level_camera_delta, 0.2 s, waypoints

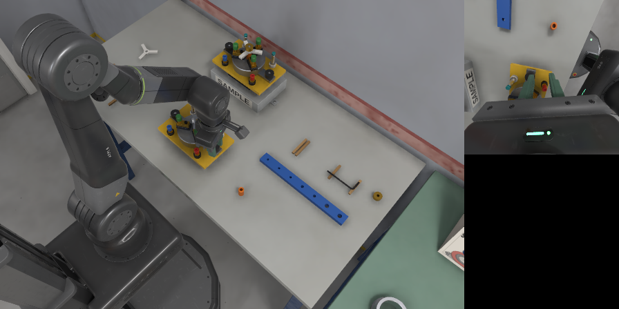R -60 929 550, 0 100 0, -44 1 -90, 30. Base. Camera 1068, -1 87 49, 100 1 0

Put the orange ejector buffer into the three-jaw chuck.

R539520459500518500500 B500500500
